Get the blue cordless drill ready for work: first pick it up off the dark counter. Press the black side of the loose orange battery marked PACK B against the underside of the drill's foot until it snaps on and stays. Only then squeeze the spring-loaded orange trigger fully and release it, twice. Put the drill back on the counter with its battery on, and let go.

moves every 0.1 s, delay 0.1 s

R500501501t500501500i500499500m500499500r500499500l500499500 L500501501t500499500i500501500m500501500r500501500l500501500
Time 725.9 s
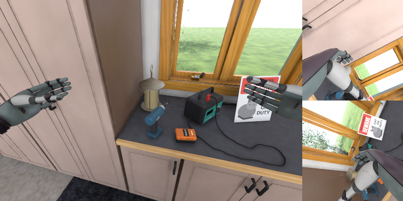C532 R576537333431489572563540567114t515476637i521609641m504609641r487610636l472611618e578554188 L433544335590485542541495409114t515524637i521391641m504391641r487390636l472389618e431560206

R499505504499499498500t500504502i500495500m500495500r500495500l500496502 L504504502501499501500t500489502i500512500m500512500r500512500l501510503
R497510509497498496500t500505502 L510508504503496503500
R494519517494496492500t500505502i500500501m500501500r500496500 L520514509505493507500t500491502i500501500m500501500r500505500l500503501
R492527525492493488500t500508502i500499500m500501500 L530521514506490510500t500483503i500506501m500502500r500502500l500502500
R490535531491490485500t499500500m500498500 L538526519505488511500t500499500i500503500
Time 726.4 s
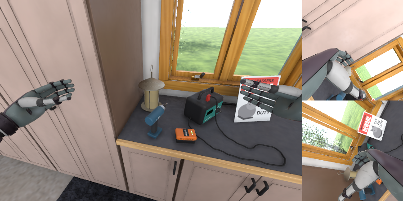C532 R575541336429496570564539567110t515482640i521606641m504607641r488605636l472607620e579553190 L437546337588487546546501411098t515512640i521399641m504399641r487400636l473397621e431561205

R490540534492488484500t500497499 L543529521503486511500t500505499
R490543534493487484500 L545530523501485511500
R490545533494486484500 L545530524499485511500
R490546533495485485500 L546530526497486510500
R490548533496483485500 L546531527495487509500
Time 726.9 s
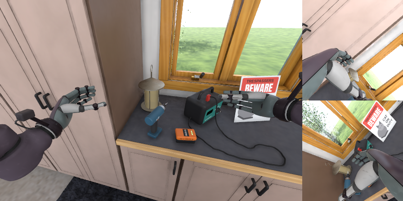C532 R570559349419521555559532574109t515480639i521604641m504604641r488604636l472607620e586547206 L455558347578499562562513422095t515513640i521403641m504403641r488402636l473400621e427565203

R490549532498483486500 L547531528493487509500
R491549531499482486500 L547531528491487509500
R492550530501482487500 L547530529490487509500
R494551529502482487500 L547529530488488508500
R493552528504482488500 L547528532487490507500
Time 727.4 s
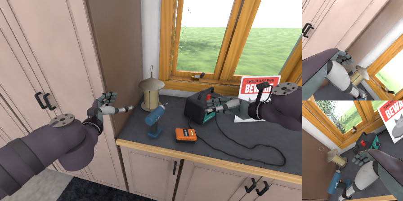C532 R566581361414539532543524587109t515480639i521604641m504604641r488604636l472607620e588543229 L474571359565516575574513433095t515513640i521403641m504403641r488402636l473400621e413560221

R493552526505482488500 L547529533485491507500
R493554525507482489500 L547529534484492507500
R494555524508482489500 L546530534482492506500
R493555521508483490500 L544530533482493506500
R493555519509484491500 L541531532482495505500
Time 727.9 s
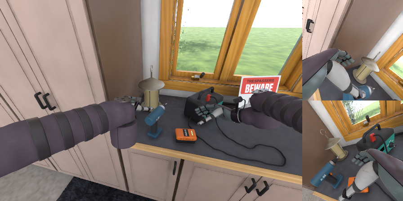C532 R562606372416553511519509598109t515480639i521604641m504604641r488604636l472607620e580543261 L495586375550543575582505442095t515513640i521403641m504403641r488402636l473400621e428541256

R493549514508487493500 L534529527484497504500
R493541509506491496500 L525526521488498503500
R495527504504495498500 L515519512
R497515501 L507510505497500501500
L502504501
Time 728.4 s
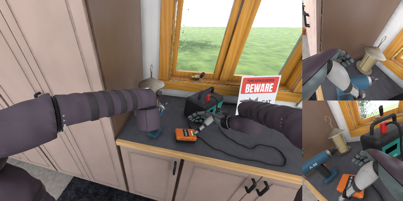C532 R560621376418558505507501600109t515480639i521604641m504604641r488604636l472607620e580548272 L504596383546556569583500445095t515513640i521403641m504403641r488402636l473400621e436540273

hold
R499501499
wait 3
R499500498 L499501498
hold
hold
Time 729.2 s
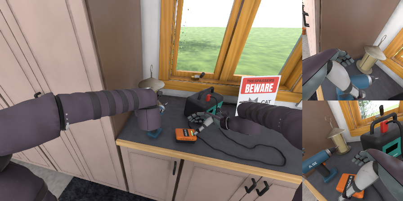C532 R560622376419558505506500600109t515480639i521604641m504604641r488604636l472607620e581548273 L505597383546557568583500444095t515513640i521403641m504403641r488402636l473400621e437540274

hold
R499502499 L500502499
R494509499 L503509503
R489518499t500505501i500494500m500494500r500495500l501495501 L506517508t500495500i500505500m500506500r500506500l500505500
R484528500t500506500i500490500m500490500l501494501e495504511 L508527512t500489500i500511500m500512500r500512500l500511500
R482535500i500495500m500495500r500495500l500495500 L509534514t500490500i500511500m500511500r500511500l500511500
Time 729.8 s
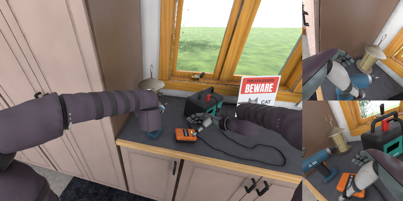C532 R558624376419558505506500600105t515482640i521602641m504602641r488603636l472605621e581549274 L506599384546557568583500444092t515512640i521405641m504404641r488404636l473402621e438540276

R484535500t500504500i500496500m500496500r500495500l500496499 L508535512t500496500i500505500m500505500r500505500l500503500
R487532500t500504501l500497499 L506532509t500499500r500502500l500502500
R492525499t500511502i500493500m500496500l500498500 L504526505t500494500i500503500m500502500
R494520499t500503500i500498500m500499500r500494500l500494500 L503519502t500497500i500505500m500505500r500505500l500503500
Rt500512501i500493500m500496500r500494500l500494500 L501512501t500497500i500505500m500505500r500505500l500504500
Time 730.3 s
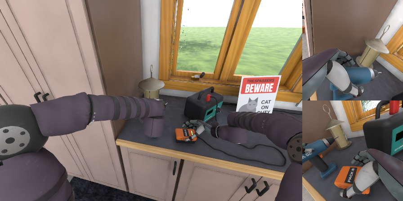C532 R552638376419558505506500600083t515494641i521591641m504593641r488595636l473597621e580553281 L509613389546557568583500444068t515500640i521416641m504416641r488415636l473412621e444542287

R499506499t500503499i500490500m500490500r500491500l500491500 Lt500497500i500505500m500505500r500505500
R500502499t500506499i500488500m500488500r500488500l500488500 Li500505500m500505500r500505500l500504500
Rt499492499i500501500m500488500r500488500l500489500 Lt500497500i500505500m500505500r500505500l500504500
Rt500506500i500497499m500500499r500497500l500497500 Lt500497500i500505500m500505500r500505500l500504500
Rt501523500i500490498m500500499r500499500l500502500 Lt500497500i500505500m500505500r500505500l500504500
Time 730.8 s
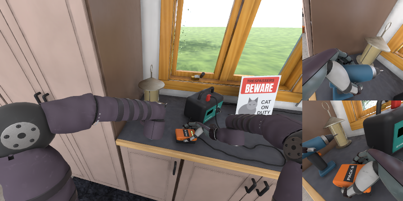C532 R552641376419558505506500600072t515496640i521583641m504582641r488580636l473581621e580553282 L509615390546557568583500444057t515496640i521424641m504424641r488423636l473418621e444542288

Rt502538497i499483497m500498498r500502500 Lt500497500i500501500m500505500r500505500l500504500
Ri499483498m500494499r500496499 Lt500496500m500505500r500505500l500504500
Rt501536496i499478497m500489499l500496500 Lt500501500m500505500r500505500l500505500
Ri499477496m500488498 Lt500492499i500507498m500502499l500507500
Rl500498500 Lt501479497i499514497m500505498
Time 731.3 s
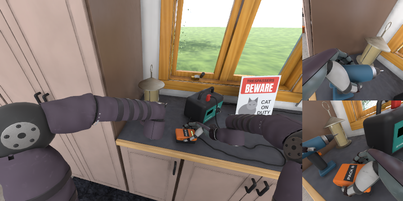C532 R552641376419558505506500600068t516500640i521583640m504584640r487582636l473582621e580553282 L509615390546557568583500444051t515493640i521425641m504430641r488431636l473425621e444542288

Lt502466493i499519495m500508496
Lt502466493i499520495m500509497
L499498499t503466492i499522494m500512496r500502500l500503500
L499491499
R500500499 L497480498501499499500
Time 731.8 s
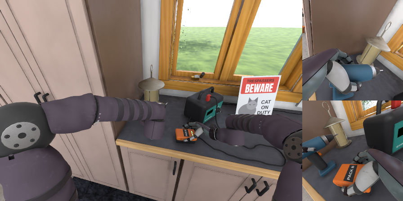C532 R551641376419558505506500600068t516500640i521583640m504583640r487581636l473581621e580553282 L509615390546557568583500444046t515489640i521426641m504430640r488434636l473431621e444542288

R500495499499501500500 L493465497501498496500r500501500
R500489499498501501500 L489453495501496493500r500505498
R499479500495502505500 L484448493501494489500
R499471502492503510500 L481450491501493487500
R498467504487505517500 L481457490500492486500t507466492
